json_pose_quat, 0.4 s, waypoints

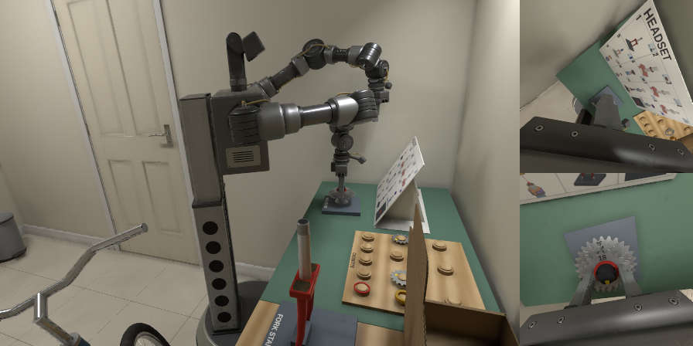R 451 33 857, 0 0 -100, -33 -94 0, 42. L 631 140 1124, 0 0 -100, 30 -95 0, 0. Base. Camera 79 -1183 1390, 2 94 -33, 100 -5 -8
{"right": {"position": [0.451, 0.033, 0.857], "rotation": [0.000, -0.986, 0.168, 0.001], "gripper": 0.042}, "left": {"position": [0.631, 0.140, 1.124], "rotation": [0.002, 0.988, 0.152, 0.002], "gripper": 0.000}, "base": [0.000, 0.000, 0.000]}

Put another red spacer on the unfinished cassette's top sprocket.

{"right": {"position": [0.450, 0.033, 0.857], "rotation": [-0.001, -0.985, 0.173, 0.000], "gripper": 0.080}, "left": {"position": [0.630, 0.139, 1.124], "rotation": [0.001, 0.988, 0.152, 0.003]}, "base": [0.000, 0.000, 0.001]}
